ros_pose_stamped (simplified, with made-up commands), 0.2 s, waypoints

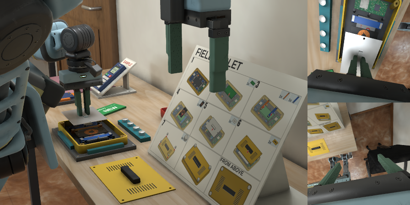R 364 -404 1102, -1 0 -100, 0 -100 0, 110. L 406 312 828, 0 0 -100, -100 -1 0, 11. Base. Camera 21 -1011 1283, 40 87 -31, 90 -43 -3
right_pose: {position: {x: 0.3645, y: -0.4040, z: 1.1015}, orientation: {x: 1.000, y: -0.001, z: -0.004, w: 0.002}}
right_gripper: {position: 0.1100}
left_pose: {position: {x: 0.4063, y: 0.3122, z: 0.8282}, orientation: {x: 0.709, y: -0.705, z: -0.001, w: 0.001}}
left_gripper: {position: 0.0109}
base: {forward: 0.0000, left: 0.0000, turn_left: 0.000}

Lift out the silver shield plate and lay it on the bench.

right_pose: {position: {x: 0.3645, y: -0.4039, z: 1.1016}, orientation: {x: 1.000, y: -0.001, z: -0.004, w: 0.003}}
left_pose: {position: {x: 0.4053, y: 0.3647, z: 0.8282}, orientation: {x: 0.709, y: -0.705, z: -0.002, w: 0.000}}
left_gripper: {position: 0.0003}
